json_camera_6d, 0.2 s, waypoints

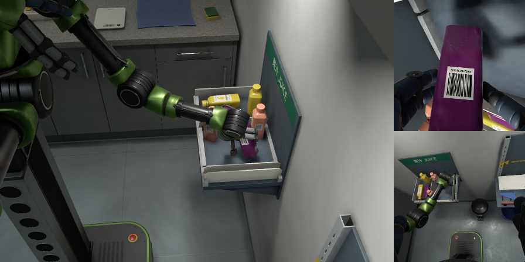R -233 -165 686, 61 33 72, 20 82 -54, 126, tips 0 -75 146, 12 74 147, -12 74 147. L 181 25 1445, 52 19 83, -85 11 51, 44, tips 0 30 144, 12 -31 146, -12 -31 146. Base. Camera 2090, 0 -69 -73
{"right": {"position": [-0.233, -0.165, 0.686], "rotation": [0.765, -0.472, -0.438, 0.198, 0.820, -0.538], "gripper": 0.126, "thumb": [0.000, -0.075, 0.146], "index": [0.012, 0.074, 0.147], "middle": [-0.012, 0.074, 0.147]}, "left": {"position": [0.181, 0.025, 1.445], "rotation": [-0.008, 0.976, -0.215, -0.852, 0.106, 0.513], "gripper": 0.044, "thumb": [0.000, 0.030, 0.144], "index": [0.012, -0.031, 0.146], "middle": [-0.012, -0.031, 0.146]}, "base": [0.000, 0.000, 0.000]}

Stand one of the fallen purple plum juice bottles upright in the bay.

{"right": {"position": [-0.233, -0.165, 0.686], "rotation": [0.765, -0.473, -0.438, 0.199, 0.819, -0.538], "gripper": 0.126, "thumb": [0.000, -0.075, 0.146], "index": [0.012, 0.074, 0.147], "middle": [-0.012, 0.074, 0.147]}, "left": {"position": [0.182, 0.021, 1.444], "rotation": [-0.171, 0.982, -0.080, -0.819, -0.097, 0.566], "gripper": 0.030, "thumb": [0.000, 0.006, 0.136], "index": [0.012, -0.010, 0.140], "middle": [-0.012, -0.010, 0.140]}, "base": [0.000, 0.000, 0.000]}
